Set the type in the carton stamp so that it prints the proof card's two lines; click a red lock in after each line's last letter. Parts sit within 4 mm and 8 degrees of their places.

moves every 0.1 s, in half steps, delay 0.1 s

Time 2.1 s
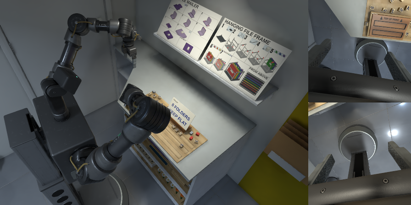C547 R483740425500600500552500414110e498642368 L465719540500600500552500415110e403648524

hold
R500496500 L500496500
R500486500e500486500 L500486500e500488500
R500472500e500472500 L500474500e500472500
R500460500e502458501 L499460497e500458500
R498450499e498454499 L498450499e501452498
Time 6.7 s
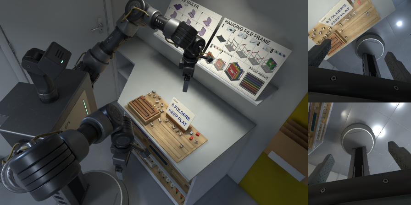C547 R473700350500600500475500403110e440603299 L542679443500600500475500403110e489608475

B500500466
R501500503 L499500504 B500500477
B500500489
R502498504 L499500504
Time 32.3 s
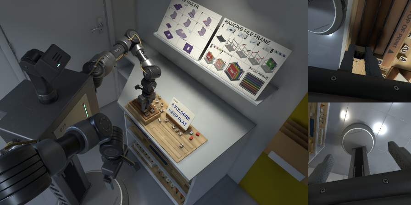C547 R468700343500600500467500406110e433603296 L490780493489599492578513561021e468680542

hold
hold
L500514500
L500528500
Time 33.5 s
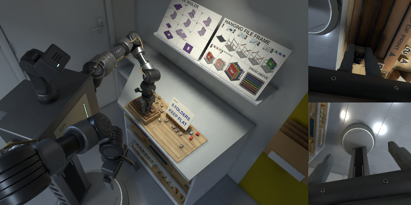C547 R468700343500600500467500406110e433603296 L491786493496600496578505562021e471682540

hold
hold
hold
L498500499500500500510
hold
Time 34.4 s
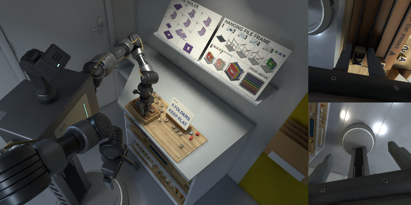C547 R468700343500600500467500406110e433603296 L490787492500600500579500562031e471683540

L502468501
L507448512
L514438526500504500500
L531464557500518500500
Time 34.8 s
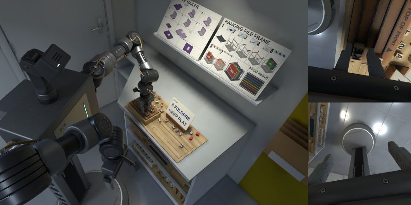C547 R468700343500600500467500406110e433603296 L491779494500600500579500562031e467679542

L546506582500534500500
L557536598500546500500
L557544598500552500500
L555546594501554498500
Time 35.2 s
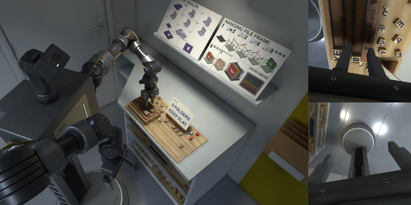C547 R468700343500600500467500406110e433603296 L501780510500600499591501541031e463678544

L550548587501552498500
L540548570501540498500
L530544552500528500500
L517534528
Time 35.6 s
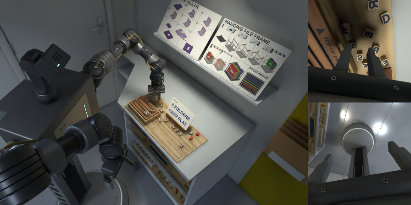C547 R468700343500600500467500406110e433603296 L510790525500600500599500511031e467681542

L508520513
L501508503501500498500
hold
hold
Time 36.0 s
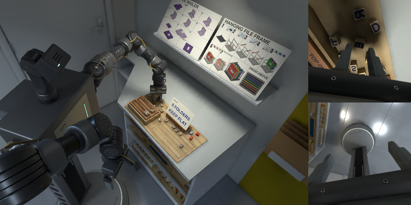C547 R468700343500600500467500406110e433603296 L512794528500600500600500508031e468682541

hold
hold
L500518500
L500532500
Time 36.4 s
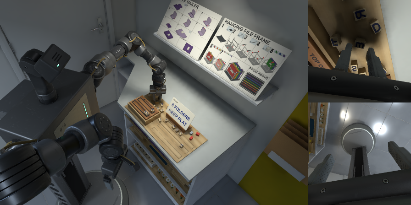C547 R468700343500600500467500406110e433602296 L512794528500600500600500508031e469682541

L498536499500498500500
L500528500
L500518500
L500508500500500500486
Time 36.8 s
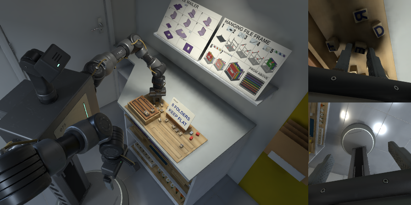C547 R468700343500600500467500406110e433603296 L512800528500600500600500509031e471685540

hold
hold
hold
hold
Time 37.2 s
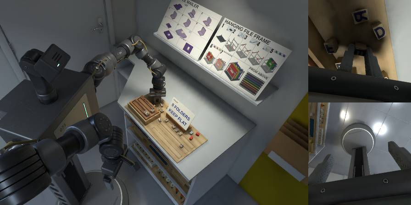C547 R468700343500600500467500406110e433603296 L512801528500600500600500508021e472685539

hold
L500498500500498500495
L498488499500488500500
L498476496501474498500
L494460491501444498500
L488452485501416498500
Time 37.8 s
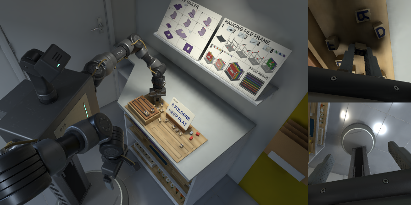C547 R468700343500600500467500406110e433603296 L511798528501600500598499520021e469683541

L483450479501396498500
L481458475502392497500
L480466472504390498500
L478472468504390498500
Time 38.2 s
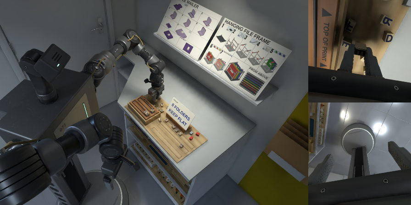C547 R468700343500600500467500406110e433603296 L508789524502600502562497578021e465679543

L476476467503388499500
L476478467503388499500
L476482467503388502500
L475484466503388502500
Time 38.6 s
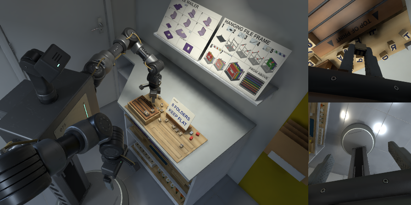C547 R468700343500600500467500406110e433603296 L503784517500600505490495599021e465679543

L473486465503388502500
L474488463503388502500
L474490463502388504500
L472492462501388506500
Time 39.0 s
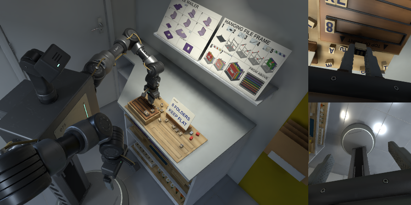C547 R468700343500600500467500406110e433603296 L498781510494600505424492565021e466679542

L472492462501388506500
L473494465501390506500
L474496463499390504500
L476496464499396504500
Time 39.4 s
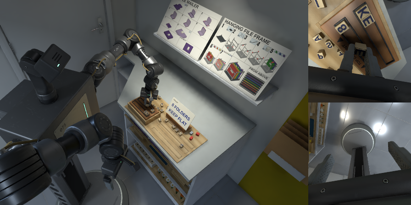C547 R468700343500600500467500406110e433603296 L493780503489599499401489495021e466679542

L477498470498410503500
L481500475499428502500
L485502480499458502500
L488502485499482502500
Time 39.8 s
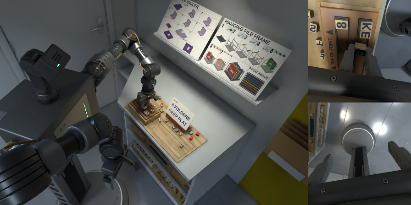C547 R468700343500600500467500406110e433603296 L489780497490599493420487442021e465678543

hold
hold
hold
L500514500
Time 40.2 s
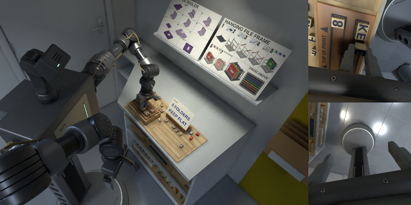C547 R468700343500600500467500406110e433603296 L488780496489599492422486439021e465678543

L500528500
L500528500
L503516499
L503508499
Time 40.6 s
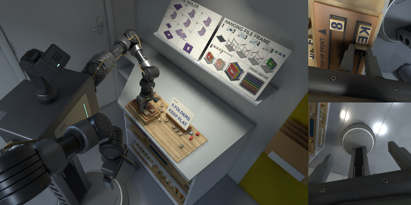C547 R468700343500600500467500406110e433603296 L488785496489599492422486439021e466680542

L506506499501500498500
L504504498506500492500
L501504496512500486500
L499504497513500485500
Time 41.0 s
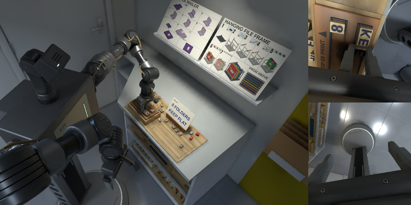C547 R468700343500600500467500406110e433603296 L488786496494600495421493439021e467681542

L499506497511500488500
hold
hold
hold
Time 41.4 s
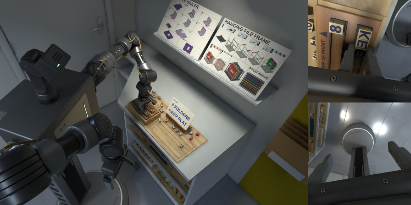C547 R468700343500600500467500406110e433603296 L488787495500600500421500438021e468682542

L498500499500500500510
hold
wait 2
L500496500
L500484500
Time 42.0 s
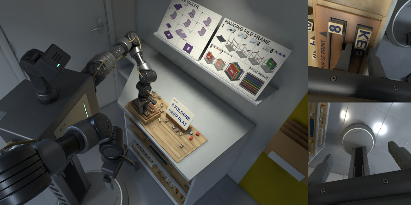C547 R468700343500600500467500406110e433603296 L488787495500600500421500438031e468682542

L501470503500504500500
L505456518500526500500
L510450538500550500500
L518462567500570500500
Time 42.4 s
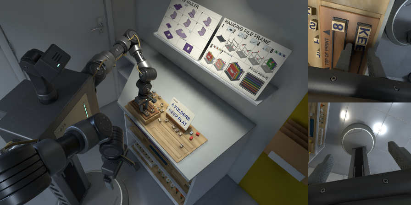C547 R468700343500600500467500406110e433603296 L489780497500600500415500447031e463677544

L522482589500578500500
L527496603500580500500
L530502607500580500500
L529506608501578498500
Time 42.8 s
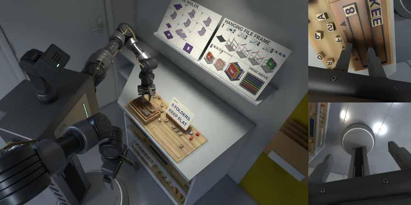C547 R468700343500600500467500406110e433603296 L494777515499600500400499497031e455671546

L527512610501578498500
L529518608500576500500
L529524611500574500500
L530536607501570498500
